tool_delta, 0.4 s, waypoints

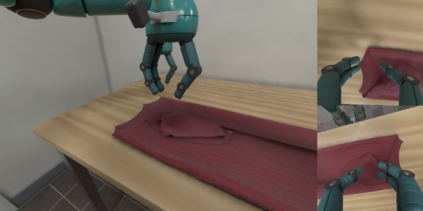R 20 83 228, 1 100 1, -81 0 59, 34, tips 0 -26 146, 12 25 147, -12 25 147. L 3 118 431, 0 100 -2, 90 -1 -43, 45, tips 0 31 145, 12 -32 146, -12 -31 146. Base. Head 26 29. Camera 217, 0 48 88, 100 0 0

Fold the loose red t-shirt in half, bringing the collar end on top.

R527544519500500491501t500500500i500500500m500500500 L503505516500500500490t500492499i500506499m500506499 B500500500
